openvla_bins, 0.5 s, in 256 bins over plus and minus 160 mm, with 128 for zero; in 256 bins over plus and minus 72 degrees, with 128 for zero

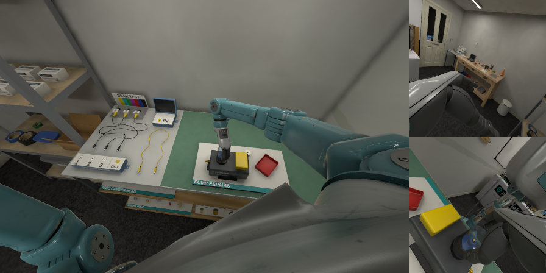R 88 74 723, -1 63 78, 11 77 -62, 49, tips 16 15 124, 21 79 125, 4 79 126. L -538 62 226, -68 -12 72, 62 -61 49, 96, tips 15 12 123, 21 -106 124, 4 -106 125. Base. Head -26 51. Camera 1573, 0 -63 -78

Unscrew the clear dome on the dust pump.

128 128 128 127 123 122 170 128 117 128 128 137 128 128 135 128 128 128 128 128 128 128 255 128 128 128 128 128 128 128 128 128 128 128 128 128 128
